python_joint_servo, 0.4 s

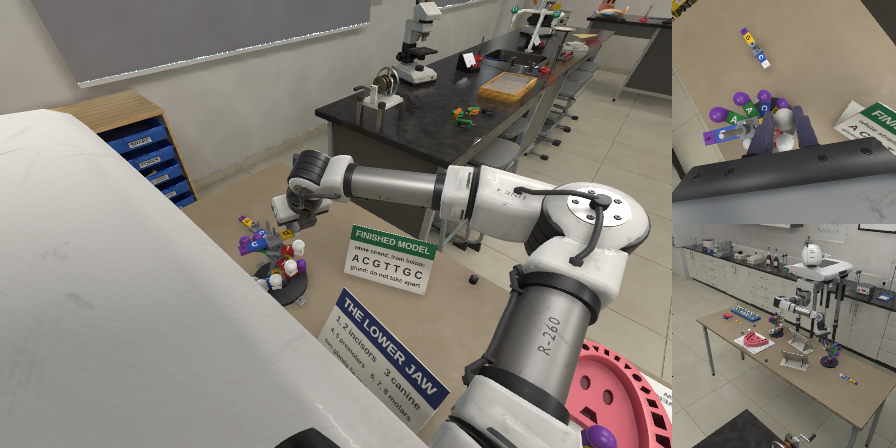R joints 2 104 -92 113 -99 60 48, 531 477 195, 15 48 -87, 94 -34 -3, 27. Torso joints 685. Base. Head 44 43. Camera 230 57 662, 53 51 -68, 69 -72 0
arm.servo_j([0.033, 1.807, -1.611, 1.979, -1.729, 1.044, 0.834])
arm.gripper.move(0.027)
torso.move(0.685)
base.move(0.000, 0.000, 0.000)
head.move(0.765, 0.750)

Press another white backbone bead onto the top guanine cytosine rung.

arm.servo_j([0.051, 1.756, -1.631, 1.970, -1.731, 1.002, 0.822])
arm.gripper.move(0.018)
